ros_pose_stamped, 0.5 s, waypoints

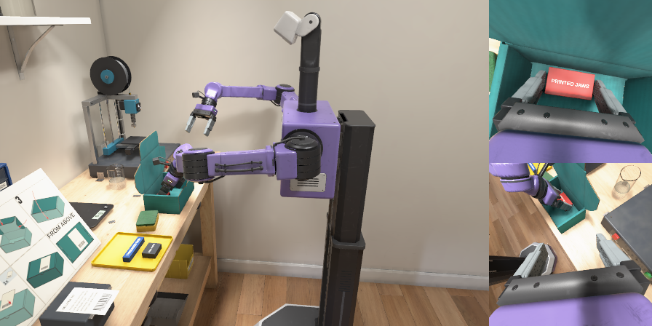R 506 -296 225, 28 60 -74, 91 -42 0, 94. L 601 -42 28, 54 0 -84, 0 -100 0, 92. Base. Camera 121 1158 670, 11 -92 -37, -99 -12 -1
right_pose: {position: {x: 0.5062, y: -0.2960, z: 0.2246}, orientation: {x: -0.788, y: -0.501, z: -0.302, w: 0.191}}
right_gripper: {position: 0.0940}
left_pose: {position: {x: 0.6012, y: -0.0419, z: 0.0278}, orientation: {x: -0.959, y: 0.000, z: -0.283, w: 0.001}}
left_gripper: {position: 0.0919}
base: {forward: 0.0000, left: 0.0000, turn_left: 0.000}

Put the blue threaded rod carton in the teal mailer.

right_pose: {position: {x: 0.5061, y: -0.2958, z: 0.2248}, orientation: {x: -0.788, y: -0.501, z: -0.302, w: 0.191}}
left_pose: {position: {x: 0.5861, y: -0.0367, z: 0.1046}, orientation: {x: -0.959, y: 0.013, z: -0.283, w: -0.004}}
